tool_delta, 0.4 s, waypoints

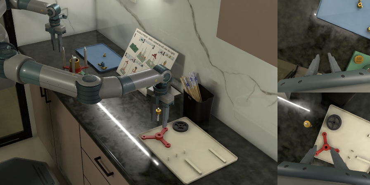R 109 1054 1464, 0 100 0, 72 0 -69, 60. L -510 1044 2239, 0 100 1, 88 0 -48, 37. Base. Camera 1140, 1 52 85, 100 -1 0

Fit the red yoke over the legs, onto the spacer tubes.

R488515524500500500500 L500500500 B500500500
